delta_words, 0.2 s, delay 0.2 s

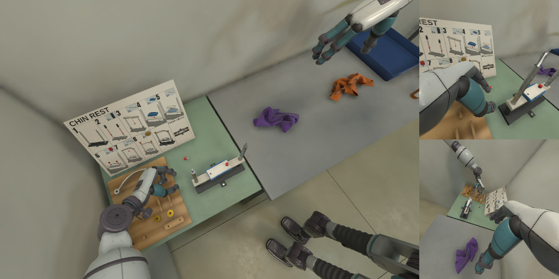R 376 402 446, 0 100 0, -98 0 -22, 119, tips 21 -14 152, 30 130 154, 6 130 155. L -151 725 150, 60 78 17, 26 0 -97, 15, tips 21 -33 153, 23 -84 155, 8 -54 93. Base. Camera 837, -2 91 40, 100 2 0

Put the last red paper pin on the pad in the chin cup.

R right 0 tipaway 0t500500500i500500500m500500500 L right 17 down 42 away 85 tipaway 1 ccw 3 tipright 8t500500500i500500500m500500500 B500500500
